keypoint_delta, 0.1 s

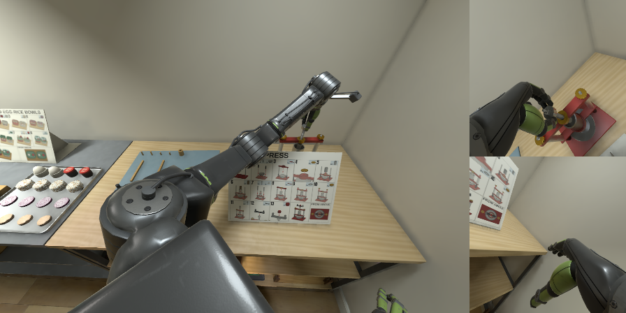R 352 575 27, 46 81 36, 64 -58 50, 96, tips 15 -12 123, 21 106 124, 4 106 125, -13 107 122, -28 104 102. L 306 359 584, -1 100 0, -25 0 -97, 23, tips 17 -29 124, 23 -66 125, 6 -67 125, -10 -41 65, -21 -39 58. Base. Head 51 43. Camera 647, 0 68 74, 100 0 0

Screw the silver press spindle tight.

R499500500t500500500i500500500r500500500 L498500500493500523508501480t500485495i499508498m500507497r500500497l501499498 B500500500 E499500
